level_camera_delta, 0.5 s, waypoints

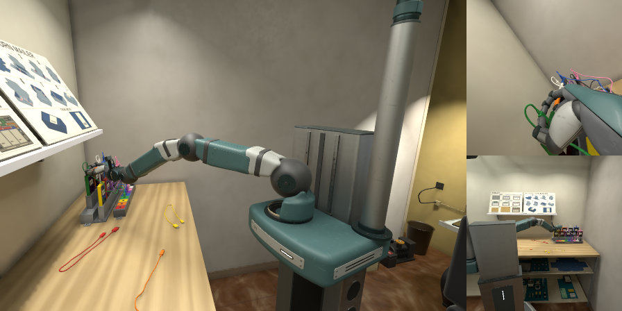R -650 294 982, -97 16 -18, -20 -7 98, 0, tips 21 37 105, 23 57 109, 6 45 62. Base. Camera 501, 1 20 98, 100 -3 0

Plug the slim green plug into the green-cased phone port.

R498512501501500499500t498512494i499486491m500500500
